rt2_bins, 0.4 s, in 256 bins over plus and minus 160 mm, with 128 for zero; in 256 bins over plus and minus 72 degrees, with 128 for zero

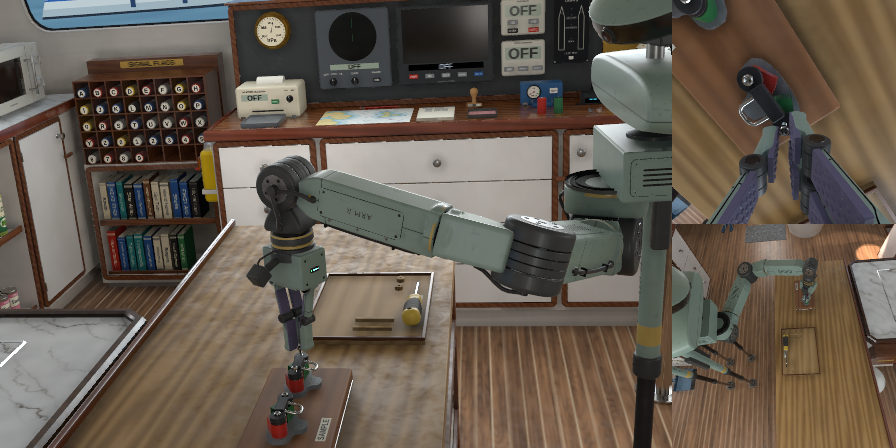R 726 185 96, 0 0 -100, 75 -67 0, 8. Base. Camera 584 1419 685, 6 -95 -31, -100 -4 -7

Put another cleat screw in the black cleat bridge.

0 128 128 124 128 128 128 242 128 128 128
